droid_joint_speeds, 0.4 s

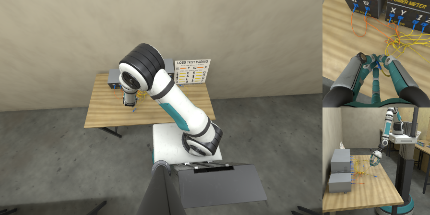R joints -52 44 116 -127 20 -57, 465 414 147, 52 24 -82, -44 -74 -50, 29, tips 0 -11 146, 11 1 148, 17 22 141, -17 22 141, -7 2 146. Torso joints 867. Base. Camera 2 185 950, 41 -3 -91, -8 -100 0

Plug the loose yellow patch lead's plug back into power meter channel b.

[-0.21, 0.19, 0.08, 0.39, 0.92, 0.65, 0.91, 0.000, 0.000, 0.000, 0.000, 0.000, 0.000, 0.000, 0.000, 0.000, 0.000, 0.000, 0.000, 0.000, 0.000, 0.000, 0.000, 0.000, 0.000, 0.000]
